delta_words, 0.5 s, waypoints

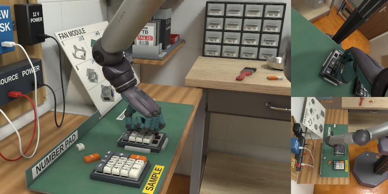R -3 367 760, -12 99 3, 96 12 -24, 9, tips 17 29 106, 19 62 102, 6 43 74, -10 40 66, -21 39 60. Base. Camera 398, 0 33 95, 100 -1 0

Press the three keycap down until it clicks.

R right 1 up 5 away 1 tipleft 1 open 8t500498501i497513511m500500500r500500499l501500499 B500500500
